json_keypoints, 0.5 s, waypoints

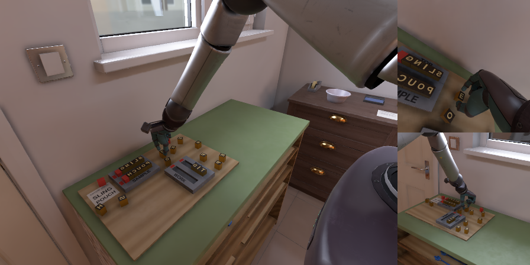R 698 -7 904, 0 0 -100, 100 -2 0, 16, tips 15 25 124, 15 68 125, 6 44 74, -10 40 66, -21 39 60. Base. Camera 140 307 1361, 63 -57 -52, -68 -73 -2
{"arm": {"points": [697.9, -6.3, 1023.9, 680.1, -6.4, 903.8, 715.8, -7.1, 903.9], "thumb": [14.9, 25.4, 124.0], "index": [15.4, 68.4, 125.1], "middle": [6.2, 43.7, 74.3], "ring": [-9.9, 40.1, 65.7], "little": [-21.3, 38.8, 59.6]}, "base": [0.0, 0.0, 0.000]}

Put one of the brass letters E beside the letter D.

{"arm": {"points": [698.1, -6.2, 1017.1, 684.6, -6.3, 897.1, 711.8, -6.8, 897.1], "thumb": [15.0, 31.1, 124.0], "index": [15.5, 61.7, 125.2], "middle": [6.2, 43.9, 74.6], "ring": [-9.9, 40.2, 65.6], "little": [-21.1, 38.8, 59.7]}, "base": [0.1, 0.0, 0.000]}
